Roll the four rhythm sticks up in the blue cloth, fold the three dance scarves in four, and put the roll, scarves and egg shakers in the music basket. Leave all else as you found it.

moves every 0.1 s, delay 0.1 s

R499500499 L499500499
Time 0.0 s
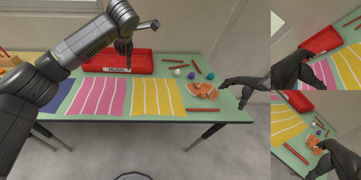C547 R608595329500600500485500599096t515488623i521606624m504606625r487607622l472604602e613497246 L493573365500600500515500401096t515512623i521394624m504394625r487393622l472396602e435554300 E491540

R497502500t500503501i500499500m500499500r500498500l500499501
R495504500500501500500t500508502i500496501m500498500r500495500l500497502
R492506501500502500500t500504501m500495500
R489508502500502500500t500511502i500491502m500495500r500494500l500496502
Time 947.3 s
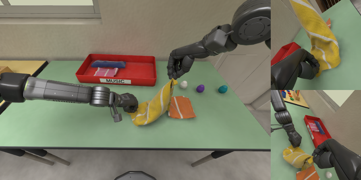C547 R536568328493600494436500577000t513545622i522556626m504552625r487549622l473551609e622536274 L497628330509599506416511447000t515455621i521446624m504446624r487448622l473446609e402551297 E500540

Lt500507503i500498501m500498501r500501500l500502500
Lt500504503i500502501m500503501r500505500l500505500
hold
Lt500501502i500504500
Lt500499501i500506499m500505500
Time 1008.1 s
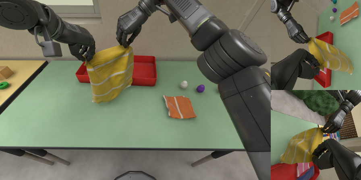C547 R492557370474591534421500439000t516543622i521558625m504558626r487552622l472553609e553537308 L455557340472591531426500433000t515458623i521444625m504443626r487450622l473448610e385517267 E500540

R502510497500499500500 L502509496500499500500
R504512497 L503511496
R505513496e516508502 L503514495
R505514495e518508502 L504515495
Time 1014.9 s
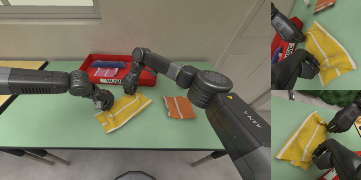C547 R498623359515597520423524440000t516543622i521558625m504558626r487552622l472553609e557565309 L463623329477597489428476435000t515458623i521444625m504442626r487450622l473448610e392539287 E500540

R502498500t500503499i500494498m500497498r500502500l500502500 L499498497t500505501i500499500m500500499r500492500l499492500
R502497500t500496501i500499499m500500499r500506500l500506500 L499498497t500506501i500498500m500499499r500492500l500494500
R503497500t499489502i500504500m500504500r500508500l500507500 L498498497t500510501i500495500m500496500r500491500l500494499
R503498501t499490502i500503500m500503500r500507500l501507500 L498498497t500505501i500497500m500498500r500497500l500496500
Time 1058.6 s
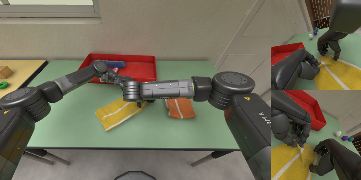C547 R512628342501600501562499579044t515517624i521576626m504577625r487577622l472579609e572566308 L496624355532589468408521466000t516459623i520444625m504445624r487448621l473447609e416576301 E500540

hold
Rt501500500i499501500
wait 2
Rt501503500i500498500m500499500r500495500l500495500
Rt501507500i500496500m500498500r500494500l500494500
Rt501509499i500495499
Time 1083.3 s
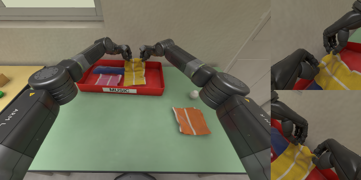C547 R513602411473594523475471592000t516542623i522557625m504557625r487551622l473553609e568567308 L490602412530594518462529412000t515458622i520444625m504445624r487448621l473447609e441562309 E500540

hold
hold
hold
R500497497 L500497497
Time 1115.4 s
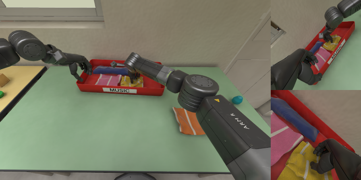C547 R496626389500600496504504600026t515526624i521567625m504568625r488568621l472570609e550569308 L441587353508600502453505412035t515478624i521428625m504428625r487427622l473425609e377540269 E500540

hold
Rt500500501i500501501
R501501499
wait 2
Rt500497500i501504500m500502500r500502500l500502500
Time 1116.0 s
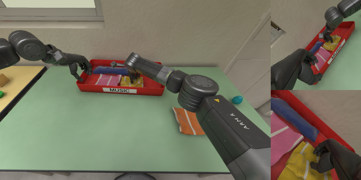C547 R495626389500600496504504600026t515526625i521567626m504568625r488568621l472570609e550569308 L441587353508600502453505412035t515478624i521428625m504428625r487427622l473425609e377540269 E500540

R501502497t500500499i501502500m500499500r500499500l500499500
R501502496t500494499i501507500m500504500r500504500l500505500
R501502496t500497500i500504500m500501500r500501500l501500500
R500502496t500492500i500508500m500506500r500506500l500506500
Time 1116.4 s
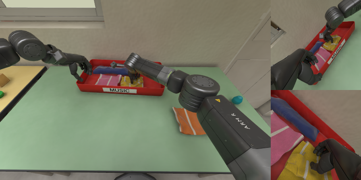C547 R496627388500600496504504600031t515524624i521570625m504569625r488570621l472572610e550569308 L441587353508600502453505412035t515478624i521428625m504428625r487427622l473425609e377540269 E500540

R500502496t500495500i500505500r500502500l500501500
R501502496t500490500i500510500m500509500r500506500l500507500
R501502496t500490500i500510500m500509500r500505500
R501502496i500509500m501509500
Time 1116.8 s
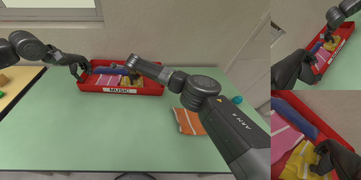C547 R495627387500600496504504600044t515516624i521576625m504575625r488575622l472577610e552569309 L441587353508600502453505412035t515478624i521428625m504428625r487427622l473425609e377540269 E500540

R501502498i500507500
Rt500502500i500502500m500502500r500499500l500499500
Rt501510499i500496500m500498500r500496500l500497500
Rt501516499i500493500m500495500
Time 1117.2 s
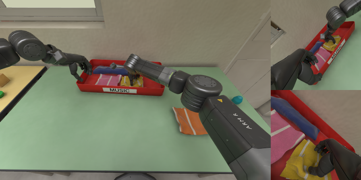C547 R495627386500600496504504600054t515512624i521581625m504581624r488577622l472579610e552569309 L441587353508600502453505412035t515478624i521428625m504428625r487427622l473425609e377540269 E500540

Rt501517498i500491500m500495500
Rt500512498m500496500l500498500
Rt500505499m500496500r500497500l500496500
Rt500500501i500496500r500495500l500495500
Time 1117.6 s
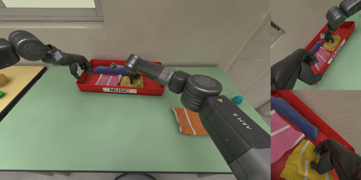C547 R495627386500600497504503600030t516529622i521574625m504576624r488574622l472576610e552569309 L441587353508600502453505412035t515478624i521428625m504428625r487427622l473425609e377540269 E500540

Rt500497502i500498500
Rr500497500l500497500
Rt500497501i500498500m500498501r500498500l500497500
Rr500498500
Rr500498500
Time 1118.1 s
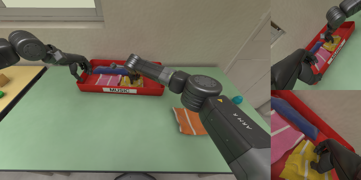C547 R495627386500600497504503600030t516527624i521572625m504572625r488568622l472569610e552569309 L441587353508600502453505412035t515478624i521428625m504428625r487427622l473425609e377540269 E500540

Ri500498500r500498500l500498500
Rm500498500
Rm500499500l500499500
R501502497t499495500i500502500m500502500r500504500l500504500
R501502496500500500500t499494500r500506500l500507500
R501502495t500488500i500508500m500508500r500512500l500513500
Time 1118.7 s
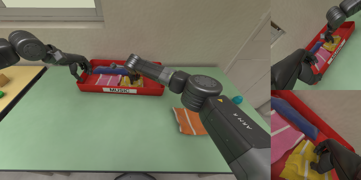C547 R495626386500600497504503600035t515523624i521573625m504573625r488569622l472571610e553569309 L441587353508600502453505412035t515478624i521428625m504428625r487427622l473425609e377540269 E500540

R501502495t500495500i500502500m500502500r500506500l500506500
R501502495501500500500t500490500i500507500m500507500r500509500l500508499
R501502496t500495500i500503500m499504500r500503500l500503499
R501502496t500488500i500509500m499510500r500508500l501507500
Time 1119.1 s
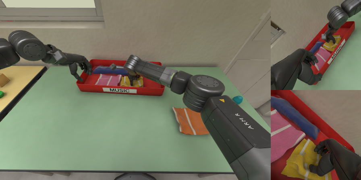C547 R495627384500600498503502600050t515514624i521579625m504579625r488579622l472581609e555569309 L441587353508600502453505412035t515478624i521428625m504428625r487427622l473425609e377540269 E500540

R501502497t500487500i500512500m499512500r500508500l501507500
R501502498t500487500i500512499m500512500
Rt500491500i500509499m500509500r500504500l500503500
hold
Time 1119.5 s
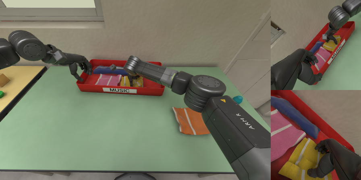C547 R495627384500600498504502600072t515502624i521589625m503589625r488587622l473588609e555570309 L441587353508600502453505412035t515478624i521428625m504428625r487427622l473425609e377540269 E500540

Rt500503500i500499500m500502500r500498500l500498500
Rt501512501i500493501m501497501r500496500l500496500
R501502499500500500500t501519500i500490501m501495501
R501502498i500491501
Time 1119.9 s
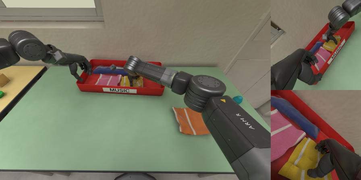C547 R495627384500600498504502600068t515505625i521588625m504589625r488585622l473586609e555570309 L441587353508600502453505412035t515478624i521428625m504428625r487427622l473425609e377540269 E500540

R501502497t500509500i500495500m500497500
R501502496500500500500t500501500i500501500m500499500r500502500l500502500
R501502496501500500500t500495500m500499500
R501502496t500487500i500508500m500505500r500508500l501504500
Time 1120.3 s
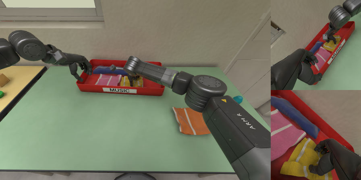C547 R495627383500600499503501600054t515516625i521584626m504587625r488584622l472586609e556569309 L441587353508600502453505412035t515478624i521428625m504428625r487427622l473425609e377540269 E500540

R501502496t500492500i500501500m500499500r500501500l500501500
R501502496t500487499i500505499m500504500r500505500l500503499
R501502496501500500500t500485499i500508500m500509500r500508500l499508497
Rt500484499i500510500m500510500l500507498
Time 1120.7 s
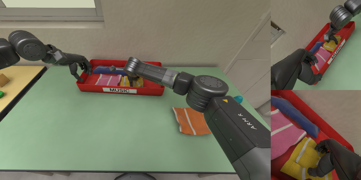C547 R495627382500600499503501600069t515505624i521589625m504589625r487589622l473589609e557570309 L441587353508600502453505412035t515478624i521428625m504428625r487427622l473425609e377540269 E500540

Rt500488499i500506500m499510500l500505498
Rt500499500i500501500l500502499
Rt500504501m500502500r500498500l500501500
Rt500511502i500498501m500497501r500495500l500498501
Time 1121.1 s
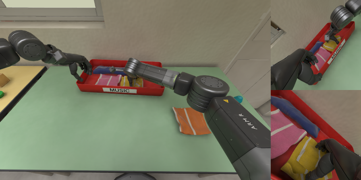C547 R495627381500600500503500600089t515494624i521597626m504598625r487596622l473595607e558570309 L441587353508600502453505412035t515478624i521428625m504428625r487427622l473425609e377540269 E500540

Rt500515502i500495501m500494501
Rt500516502i500493501m500494501
hold
Rt500508500m500496500r500498500
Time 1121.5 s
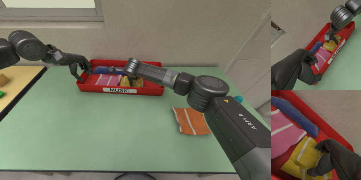C547 R495627381500600500503500600073t515505626i521591627m504594626r487592622l473592608e558570309 L441587353508600502453505412035t515478624i521428625m504428625r487427622l473425609e377540269 E500540

Rt500502500i500500499l500499500
Rt500499499i500502499m500499499
Rt500498499r500498500l500498501
Rt500498499m500499500r500497500
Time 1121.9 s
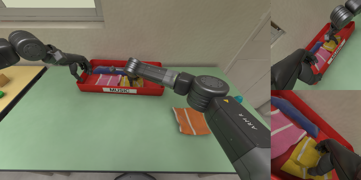C547 R495627381500600500503500600071t515506625i521591626m504592625r488590622l473591608e558570309 L441587353508600502453505412035t515478624i521428625m504428625r487427622l473425609e377540269 E500540

Ri500499500m500498501r500497500l500497501
R501500499r500497500
Rm500497500l500498500
Rt500499500r500498500
R501499499l500499500
R501497499
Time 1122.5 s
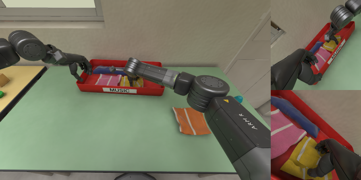C547 R495627381500600500503500600071t515504625i521591626m504590625r488586622l473588609e558570309 L441587353508600502453505412035t515478624i521428625m504428625r487427622l473425609e377540269 E500540

R501494499t500499500i500501500m501500500r500501500l500501500
R501492499m500501500r500503500l500503499
R504490499t500497500i500502500m500503500r500507500l500506499
R510488499t500499500m500501500r500505500l500504499
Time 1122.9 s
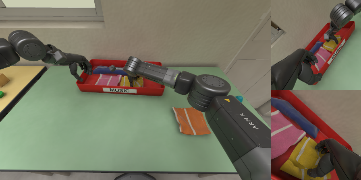C547 R495625381500600500503500600072t515504625i521591626m504589625r488586622l473588609e558569309 L441587353508600502453505412035t515478624i521428625m504428625r487427622l473425609e377540269 E500540

R515488499i500499500l500501500
R517491499t500499500i500501500
R518494498t500499500r500499500
R518497497t500504500i500499500m500498500r500498500
